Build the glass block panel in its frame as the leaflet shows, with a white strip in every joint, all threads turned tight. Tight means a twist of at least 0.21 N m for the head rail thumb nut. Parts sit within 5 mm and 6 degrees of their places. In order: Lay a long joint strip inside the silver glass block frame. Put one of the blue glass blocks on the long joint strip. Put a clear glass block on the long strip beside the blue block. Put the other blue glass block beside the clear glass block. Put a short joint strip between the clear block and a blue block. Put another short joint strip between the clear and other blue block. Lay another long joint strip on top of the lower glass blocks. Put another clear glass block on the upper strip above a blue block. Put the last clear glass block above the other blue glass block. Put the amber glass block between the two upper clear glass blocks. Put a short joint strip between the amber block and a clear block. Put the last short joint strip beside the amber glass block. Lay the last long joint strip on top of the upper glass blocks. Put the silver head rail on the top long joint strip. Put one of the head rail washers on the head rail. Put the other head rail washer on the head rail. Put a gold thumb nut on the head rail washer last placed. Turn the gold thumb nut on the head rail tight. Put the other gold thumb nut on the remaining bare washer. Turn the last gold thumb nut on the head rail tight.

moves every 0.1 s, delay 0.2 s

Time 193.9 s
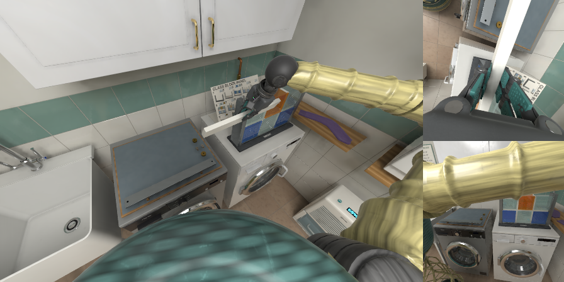C547 R546590380478591536454458578019e668554307 E492548

R546494526504500502500
R545494526504500502500
R545494527505500502500
R544494528505500502500
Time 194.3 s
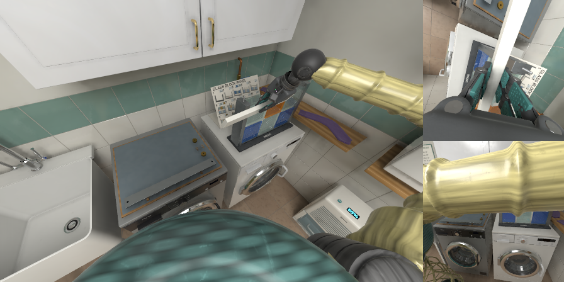C547 R567588391474588540454452575019e675559293 E492548

R544494529504500502500
R543495530504500502500
R541497531504501502500
R536499529503501501500
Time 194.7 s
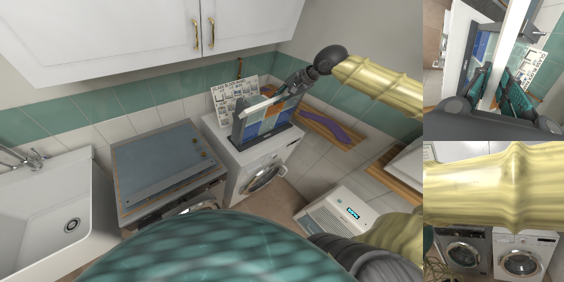C547 R587586404471584545455446571019e678562286 E492548

R530501526503500500500e500506502
R520502520e499504503
R512503514501501500500
R505500506
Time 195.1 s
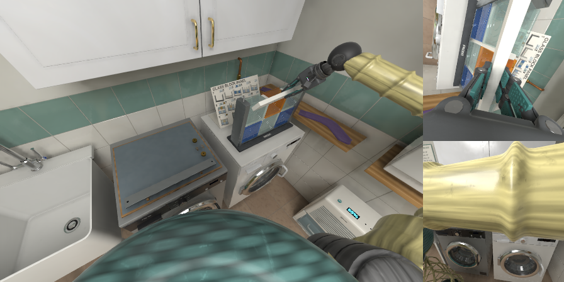C547 R602586416469582548456443569019e678564285 E492548

R501499501
hold
hold
hold
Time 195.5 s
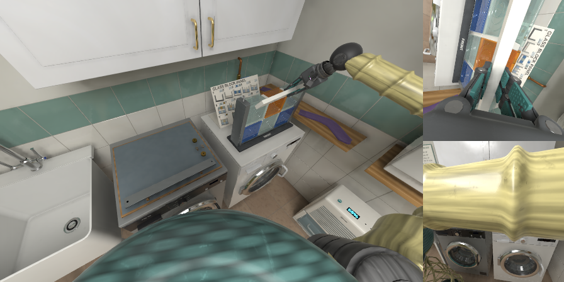C547 R605586418470582549456442569019e678563286 E492548

hold
R498499499
hold
hold
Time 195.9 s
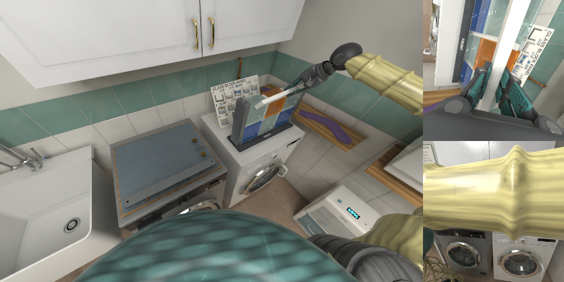C547 R605586418470582549456442569019e678563286 E492548

hold
R496499504
R494499509
R493500511
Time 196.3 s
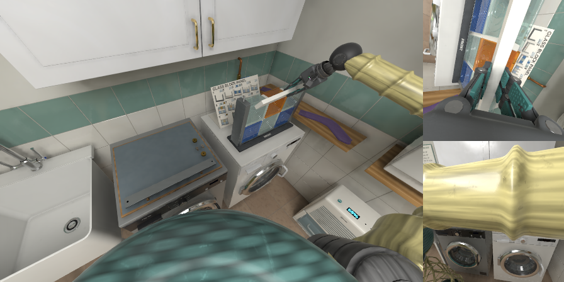C547 R604586419470582549456442569019e678563287 E492548

R495500509
R498499506
R500498504500501500500
R499499504500502500500
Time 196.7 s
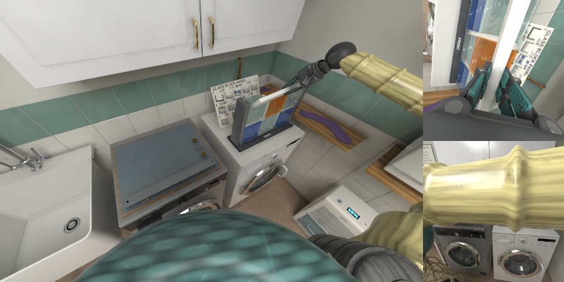C547 R602587423470582549456443569019e676562290 E492548

R496499505501502500500
R495499506501502500500
R495498506500502500500
R495499505
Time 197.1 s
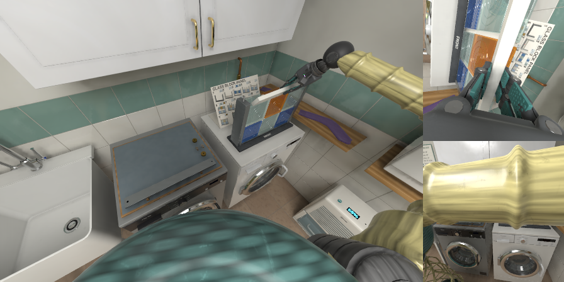C547 R602587425471582550458442570019e675561293 E492548

R496499504500501500500
R497499502
R498498500
hold
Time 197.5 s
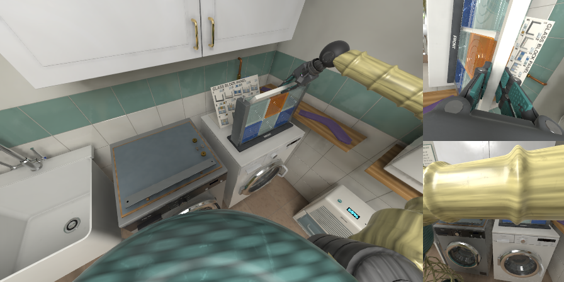C547 R600587428472582550460442571019e674561295 E492548

hold
R496499505
R492499512
R489500517
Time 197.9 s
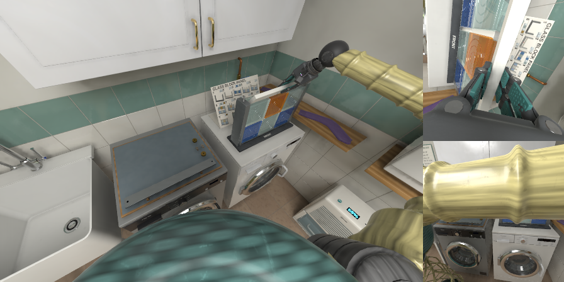C547 R600587429472582550460442571019e674560296 E492548

R488500517
R490500514e493500514
R493501510
R495504507
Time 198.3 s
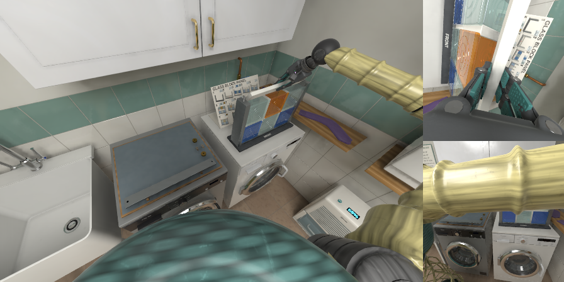C547 R596587436472582550460443571019e671559303 E492548

R496505504501501500540
R498503501500501500540
R499499499500500499540
R499498499500500499540
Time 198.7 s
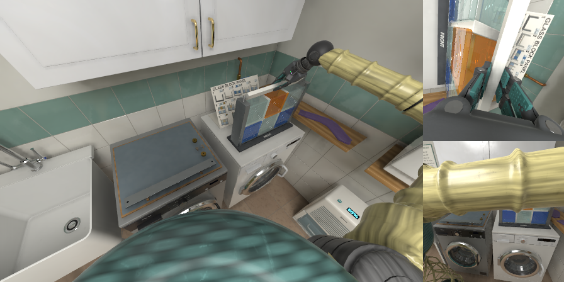C547 R594589438472582550461442572038e669559305 E492548

R499498500500500500540
R499499500500500500539
hold
R499499499
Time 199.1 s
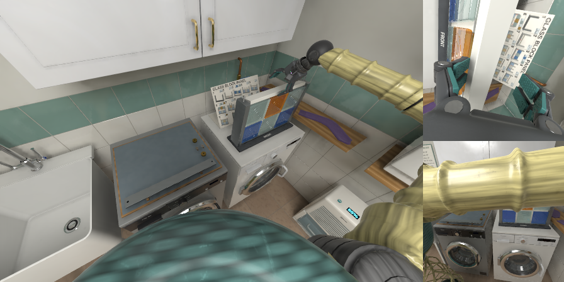C547 R594589438473582550460443572112e669559305 E492548

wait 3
R499499500
R499498500
R497498502
R496498505
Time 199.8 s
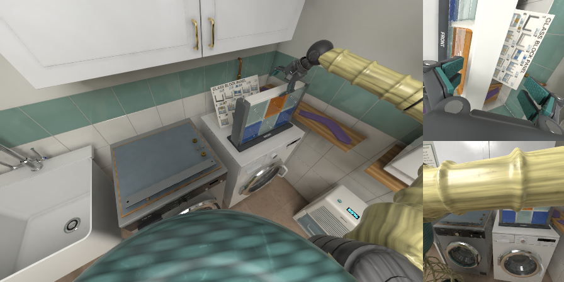C547 R594589438473582550460443572112e669559305 E492548

R495499507
R495499506
R497499503
hold
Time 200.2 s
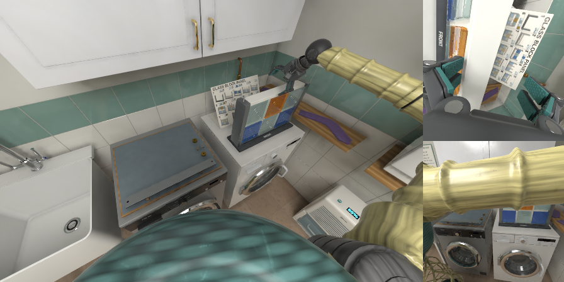C547 R593588441473582550460443572112e668558308 E492548

hold
R501492496
R502486492
R500482488
